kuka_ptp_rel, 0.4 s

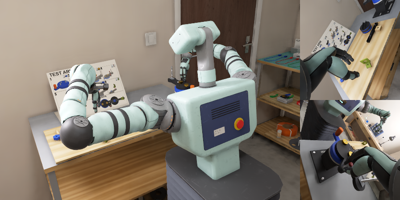R joints 101 59 -84 50 -83 126 34, 571 -264 164, -2 5 -100, -48 87 5, 3, tips 13 31 104, 21 47 105, 6 47 105. L joints 117 134 -84 135 136 -78 24, 341 360 229, 0 0 -100, -91 42 0, 32, tips 12 -17 105, 20 -62 106, 6 -62 105. Torso joints 192. Base. Camera -638 628 692, 80 -43 -41, -49 -87 -5

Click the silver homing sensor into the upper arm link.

R: PTP_REL {A1 -1.14, A2 -0.05, A3 0.41, A4 0.57, A5 0.39, A6 -1.42, A7 0.58}
R: GRIP(0.0)
R: SET_thumb({thumb_x -0.1, thumb_y -3.7, thumb_z 2.0})
R: SET_index({index_x -0.4, index_y 1.1, index_z 0.8})
R: SET_middle({middle_x 0.2, middle_y 2.0, middle_z 1.0})
L: PTP_REL {A1 -0.04, A2 -0.19, A3 -0.02, A4 -0.09, A5 -0.09, A6 0.05, A7 0.07}
L: GRIP(32.8)
